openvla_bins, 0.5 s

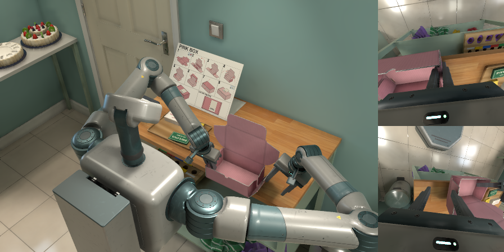R 343 234 1545, -24 52 82, -74 -64 18, 68. L 104 183 1758, 26 54 80, -80 -35 49, 9. Base. Camera 1301, -5 -76 -64

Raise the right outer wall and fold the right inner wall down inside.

104 97 139 107 172 83 135 128 128 128 128 128 128 0 128 128 128
